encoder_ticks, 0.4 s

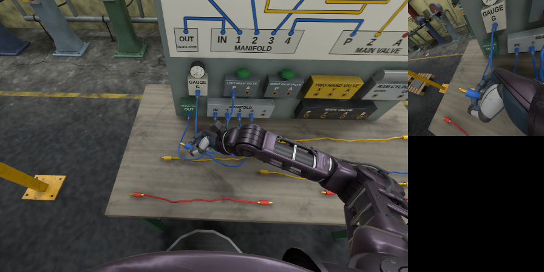R joints 42 40 -67 122 49 -49 99, 392 56 971, -30 82 -49, 91 8 -42, 3, tips 14 27 90, 15 48 92, 5 38 52, -8 36 47, -18 35 43. Torso joints 738. Base. Head 2 56. Camera 122 0 1447, 56 2 -83, 3 -100 0
2524,2505,1289,3437,2606,1489,3180,3,14,27,90,15,48,92,5,38,52,-8,36,47,-18,35,43,738,0,0,2048,2066,2686

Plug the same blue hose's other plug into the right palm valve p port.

2543,2543,1314,3442,2689,1487,3205,0,18,48,77,20,27,77,5,38,52,-8,36,47,-18,35,43,738,0,0,2048,2066,2685
